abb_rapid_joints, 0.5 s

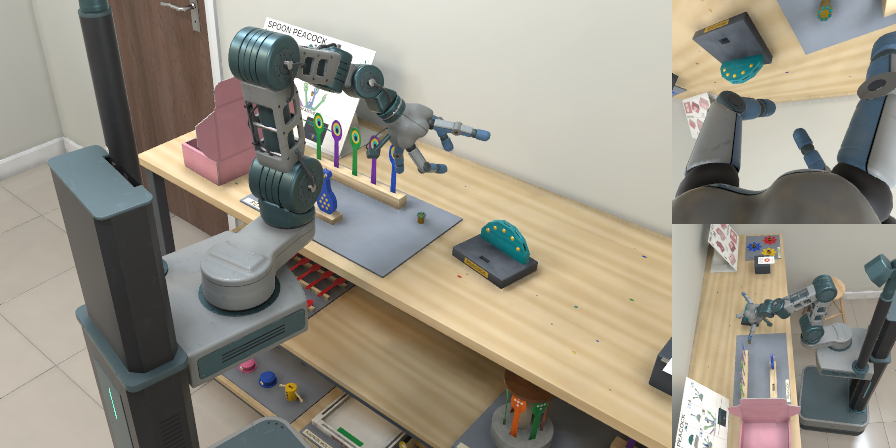R joints -20 1 -17 140 35 20 -30, 581 -12 196, 60 -36 -71, 76 52 38, 41, tips 0 -28 156, 123 0 139, 0 32 156, -123 0 139. Torso joints 570. Base. Camera -448 -992 973, 50 66 -56, 80 -60 -1
MoveAbsJ [-19.9,1.3,-17.0,140.4,34.6,20.2,-30.4], vmax, fine, tool0;
g_MoveTo 41.2;
Set_thumb [0.0,-28.2,155.7];
Set_index [122.8,0.0,138.9];
Set_middle [0.0,32.1,155.7];
Set_ring [-122.8,0.0,138.9];
Set_torso [570.4];
Set_base [0.0,0.0,0.0];

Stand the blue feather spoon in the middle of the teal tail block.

MoveAbsJ [-23.9,3.2,-24.9,146.7,29.4,15.6,-45.9], vmax, fine, tool0;
g_MoveTo 32.4;
Set_thumb [0.0,-24.1,154.6];
Set_index [122.6,0.0,138.9];
Set_middle [0.0,21.5,153.2];
Set_ring [-122.6,0.0,138.9];
